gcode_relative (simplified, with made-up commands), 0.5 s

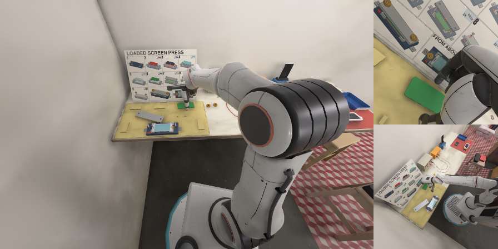R 627 293 44, 1 0 -100, 95 33 1, 48, tips 22 19 176, 21 115 178, 9 62 105, -14 57 94, -30 55 84. Base. Camera 16 171 588, 62 12 -78, 18 -98 0

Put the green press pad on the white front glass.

G91 G1 X3.4 Y-1.1 Z-15.1 A0.3 B-0.3 C1.0 S48.1
